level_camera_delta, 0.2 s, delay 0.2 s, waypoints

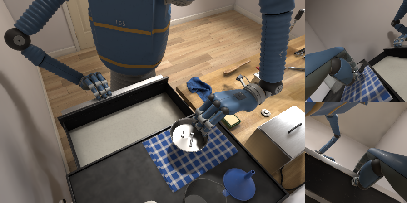R -224 776 694, 60 11 -79, 7 -99 -9, 15, tips 26 52 198, 37 93 199, 7 94 199, -23 93 193. L 214 657 438, -54 79 -28, 73 61 31, 0, tips 28 -63 197, 36 -92 200, 8 -83 198, -22 -88 193. Camera 878, 2 76 65, 100 -3 0

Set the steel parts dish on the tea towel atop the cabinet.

R500500500502500501485t501539485i500486495m500494498r501495498 L513535489500496496500t498471488i500519493m500505498r500505498
